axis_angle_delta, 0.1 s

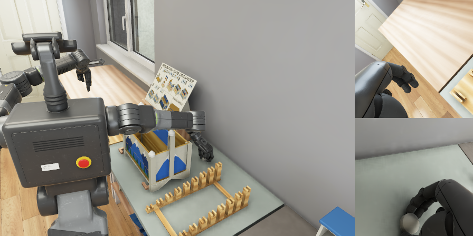R 272 -683 796, 0 1 -100, -70 -71 0, 29, tips 15 25 124, 24 68 125, 6 68 125, -10 40 66, -21 39 59. L 599 -66 1173, 3 1 -100, -100 0 -3, 60, tips 15 -9 124, 24 -84 125, 6 -84 125, -10 -40 66, -21 -39 59. Base. Camera -794 -158 1719, 83 -27 -49, -28 -96 4

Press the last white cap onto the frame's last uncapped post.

right position: -0.1 0.1 -0.2; rotation: -0.50 0.54 0.68 0.1; gripper: 2.5; thumb: 0.1 0.4 -0.1; index: 0.0 -0.2 0.0; middle: 0.0 -0.2 -0.2; ring: 0.0 0.0 -0.1; little: 0.0 0.1 -0.1
left position: 0.0 0.0 0.0; gripper: 6.0; thumb: 0.0 0.0 0.0; index: 0.0 0.0 0.0; middle: 0.0 -0.1 0.0; ring: 0.0 0.0 0.0; little: 0.0 0.0 0.0
base: 0.0 0.0 0.0
